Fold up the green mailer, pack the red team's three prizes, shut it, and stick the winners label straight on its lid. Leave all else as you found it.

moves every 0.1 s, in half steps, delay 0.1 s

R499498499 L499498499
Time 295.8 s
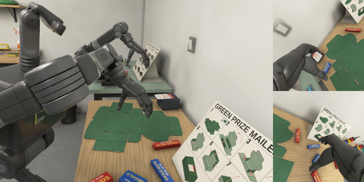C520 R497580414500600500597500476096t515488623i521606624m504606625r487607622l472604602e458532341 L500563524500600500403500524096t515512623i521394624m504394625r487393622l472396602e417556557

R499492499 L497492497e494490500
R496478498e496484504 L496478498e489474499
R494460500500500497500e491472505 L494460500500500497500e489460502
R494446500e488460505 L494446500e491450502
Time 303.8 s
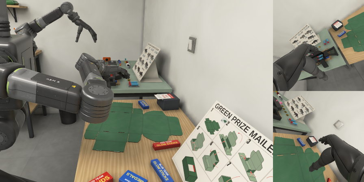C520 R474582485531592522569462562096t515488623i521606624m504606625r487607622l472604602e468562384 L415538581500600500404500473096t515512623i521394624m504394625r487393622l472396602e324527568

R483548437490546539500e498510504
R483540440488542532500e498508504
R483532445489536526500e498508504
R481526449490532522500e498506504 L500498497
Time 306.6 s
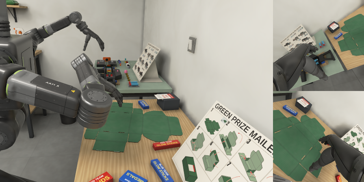C520 R466596462500600500598500519096t515488623i521606624m504606625r487607622l472604602e467565383 L432556575500600494402499480096t515512623i521394624m504394625r487393622l472396602e336537574

L606600415497524500500e590546519
L606596396499526499500e597538512
L599588383500530497500e599528505
L589584371503532497500e602524500
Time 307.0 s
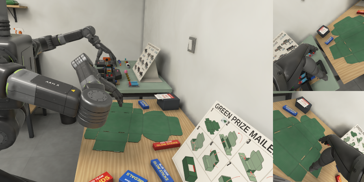C520 R466597462500600500598500519096t515488623i521606624m504606625r487607622l472604602e467566383 L454577555498600492400498499096t515512623i521394624m504394625r487393622l472396602e357546577

L573572369504532496500e594516493
L557564373507530496500e587512489
L541552385507528496500e579506486
L528542399507526496500e563504486
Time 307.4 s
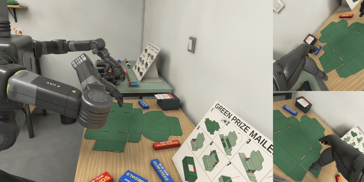C520 R466596462500600500598500520096t515488623i521606624m504606625r487607622l472604602e467565383 L467591530498600497402499521096t515512623i521394624m504394625r487393622l472396602e376549575

L517532423504522496500e546502488
L510520445503516497500e536496489
L503510470
hold
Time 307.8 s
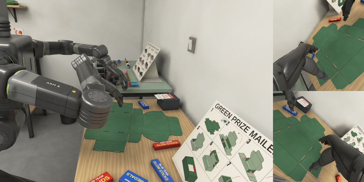C520 R466596462500600500598500520096t515488623i521606624m504606625r487607622l472604602e467565384 L470596518500600500405500532096t515512623i521394624m504394625r487393622l472396602e384549572

hold
hold
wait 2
L499496496
hold
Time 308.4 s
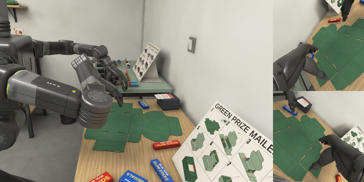C520 R466596462500600500598500520096t515488623i521606624m504606625r487607622l472604602e467565384 L470596518500600500405500532096t515512623i521394624m504394625r487393622l472396602e384549572

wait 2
Rt501501500i500501500
Rt524515503i501509496m500505499r500501500
Rt552545494i502520490m500517497r499510496l499503498
Rt558574475i505535476m500530490r498521491l496505496
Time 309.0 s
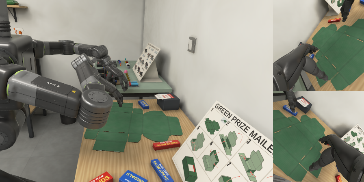C520 R466596462500600500598500519096t528495625i521609623m504609625r487608622l472604602e467565384 L470596518500600500405500532096t515512623i521394624m504394625r487393622l472396602e384549572

Rt530589456i505532474m500537481r496525486l491512490
Rt495575457i504519483m500529481r496526482l489518483
Rt481545472m501515488
Rt483520488i500503496m501506494r499511490l496509490
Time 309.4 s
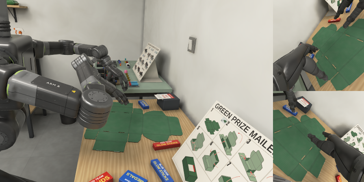C520 R466596462500600500598500519039t571592581i527642600m504649606r483638605l463617593e467565384 L470596518500600500405500532096t515512623i521394624m504394625r487393622l472396602e384549572

Rt490507497i500501498m500503497
Rt494503499m500502498l499502497 Lt501499500i500499500
Ri500500499l499502497 Lt524485503i501491496m500495499r500499500
Ri500501499 Lt552455494i502480490m500483497r499490497l499497498
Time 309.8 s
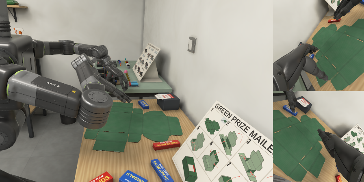C520 R466596462500600500598500520028t556604575i526641600m504653602r483645598l461621588e467565384 L470596518500600500405500532096t516511623i521394624m504394625r487393622l472396602e384549572

Ri500501499 Lt558426475i505465476m500470490r498479491l496495496
Lt530411456i505468474m500462481r496475486l491488490
Ri500502498 Lt495425457i504481483m500476486r496474481l489482483
Ri500502497 Lt481455473m501487489
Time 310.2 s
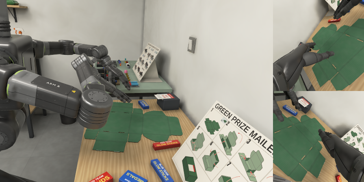C520 R466596462500600500598500520029t555604575i526641600m504653602r483645598l461620588e467565384 L470596518500600500405500532055t578429594i526361602m504357612r485370611l467390598e384549572

Ri500501498 Lt483480488i500497496m501493493r499490491l496491490
Lt489493497i500499498r499496495l498497496
R497508500i500500499 L496506496l499498497
R491536508i500501499e501496504 L489534488i500500499
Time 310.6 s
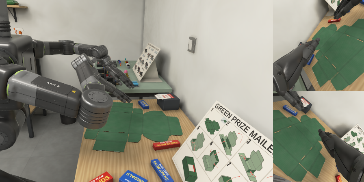C520 R466596462500600500598500519028t555604575i526640601m504653602r483645598l461620588e467566384 L470596518500600500405500532029t558397575i526359600m505347602r482356598l461380588e384549572

R485568516i500501499e498506513 L483566481i500499499
R482586519i501504495e491528517 L479588476i500499499
R481596520e484548518 L479596476501502499500
R484598518e481548515 L483596478i500498498
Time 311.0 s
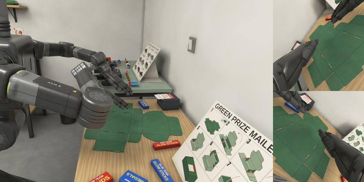C520 R463611465500600500598500520028t556604575i526641601m504653602r483645598l461621588e465570386 L466611514500600500405500532028t556396575i526359600m505347602r482355597l461379588e383555572

R487596512 L485594481i500498497
R493580504i500503496 L491580490i500499498
R497560500 L496560496
R499530499 L499530499i500500499
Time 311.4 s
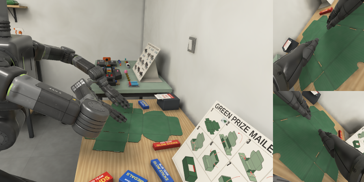C520 R461628468500600500598500520028t556604575i527641601m504653602r483645598l461621588e462577387 L464627512500600500406500533028t556396575i526359600m505347602r482355597l461379588e383562570

Li500499499
L499498499i500499499
Li501496495
R500498497
hold
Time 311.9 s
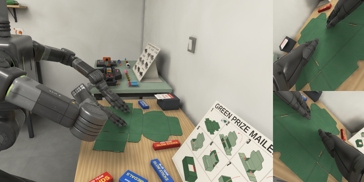C520 R461632468500600500598500520028t556604575i526641601m504653602r483645598l461621588e461579387 L464632512500600500406500533028t556396575i526359601m505347602r482355597l461379588e383564569

R500514497 L499512499
R497534497 L497532497i500497496
R497540497e493514504 L499540496
R499530499e496508504 L500532497
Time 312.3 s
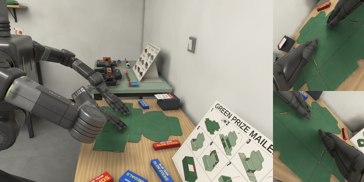C520 R461637468500600500598500520028t556604575i526641601m504653602r483645598l461621588e460582387 L464637512500600500406500533028t556396575i526359601m505347602r482355597l461379588e384566569

R500518497 L499518499500498500500
R499510493 L496506496
R502506485499496501500i501502497 L494504487501494501500m499501501
R507504475497490503500i501502497m500497504 L493502477501490501500i501498496
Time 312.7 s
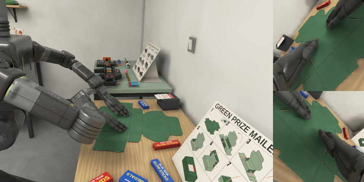C520 R461639467502600501598498521030t556604575i527642599m505656599r483645598l461621588e460582386 L464639511501600500405501531029t556396575i526358600m504345600r482355597l461379588e383568568

R510504461498486504500i500502496m499496504 L488502463500486503500i501497496m500502502
R514504450498484504500i499502496m498496505 L484502452500484503500i502498496m501503504
R514504444498482504500i499502496 L480502445500480503500i502498495
R516502446498480504500i499502496m497496505e502470431 L479500444503480503500m502504505e522530477
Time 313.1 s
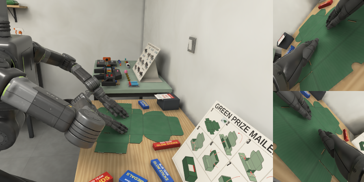C520 R464639459502600500595498533030t556604575i527643598m506656599r483645598l461621588e460579375 L461639503501600500402501519031t556396575i527357597m503344599r482355597l461379588e385574565

R516502446500480506500i499502495m497495506e499466431 L479500444503480503500i501499496m502505506e525530474
R517502447498480504500m496495506 L481500447501480501500i500499500e527532470
R515504451498482504500i500501497m496494506 L484500450500480503500i499500502m503505506
R513504458498486504500i500500501m495494506 L484500455500482503500m503506506
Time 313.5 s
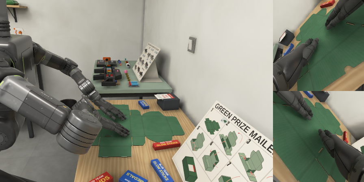C520 R467639450502600500588498547031t556604575i527644594m506655600r483645598l461621587e460573362 L458639492501600500400501504031t556396575i527355595m503345600r482355597l461379588e390580560

R509504465498488504500m495494507 L488500463500488503500
R507504472498492504500m495494507l499503497 L490502471500490503500m502505505
R505500482498496504500m496493508 L492498483m502505505
R502494490i500499501m496493508 L495492491
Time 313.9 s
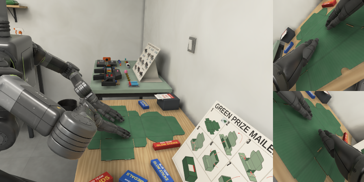C520 R469639445502600501585498553031t556604575i526644596m505655600r483645598l460623585e458570355 L456639487501600500400501497030t556396575i527356596m505346601r482355597l461379588e393584555

R500474494m496493508 L497472497m501506506
R499448496l500499501e510468496 L499448499
R499426499m499498502e513456496 L500426500m499500501
R500418500m502504496 L497418500m499497498
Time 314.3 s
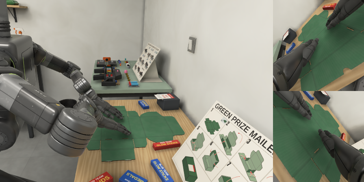C520 R469632444501600500585499553027t556604575i526643597m501648608r483645598l460623585e459567354 L456632486500600500400500497027t556396575i527356596m506352606r482355597l461379588e394583556

R499438499m503505494 L497436500m499496496
R497470500 L497470500m499497497
L500494500
hold
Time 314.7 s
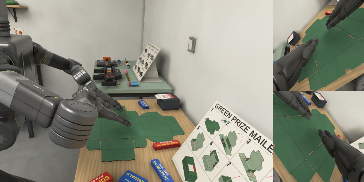C520 R469622444500600500585500553029t556604575i526643597m504653602r483645598l460623585e460561354 L456622486500600500400500497030t556396575i527356596m505347602r482355597l460379588e397578557

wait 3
R497498500 L499500501
hold
hold
R499498501
hold
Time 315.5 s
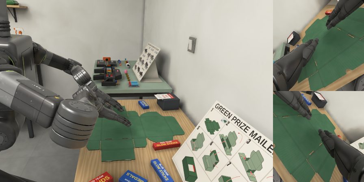C520 R469622445500600500585500553029t556604575i526643597m504653602r483645598l460623585e461561354 L456622486500600500400500497030t556396575i527356596m504346602r482355597l460379587e396578557

B500502498
B501511491
B503524481
B505532474
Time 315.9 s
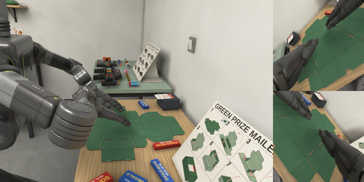C520 R468622445500600501586500550029t556604575i526643597m504653602r483645598l460623585e458561356 L457622487500600501400500500030t556396575i527356596m504346602r482355597l460379587e399578561

B504529477
B502517487
hold
hold
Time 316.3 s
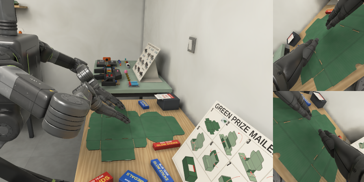C520 R467622452500600499588500547029t556604575i526643597m504653602r483645598l460623585e453561360 L457623494500600500400500504030t556396575i527356596m504346602r482355597l460379587e403578567

hold
hold
hold
hold
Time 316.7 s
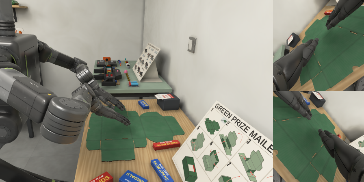C520 R467622449500600500588500547029t556604575i526643597m504653602r483645598l460623585e453561360 L457622492500600500400500504030t556396575i527356596m504346602r482355597l460379587e403578567

hold
hold
hold
Lt502501501i499502502m500501501
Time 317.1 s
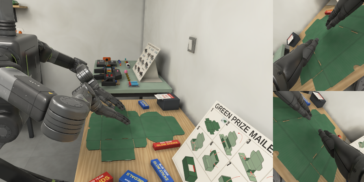C520 R467622450500600500588500547029t556604575i526643597m504653602r483645598l460623585e453561360 L457622492500600500400500504030t556396575i527356596m504346602r482355597l460379587e403578567

Lt517516510i496509510m499519515r501506507
Lt522544527i493520518m499569522r502542523l502517512
Lt504573543i491529522m501601491r506588509l510558514
Lt463590541i493528517m502586461r507593470l517579487
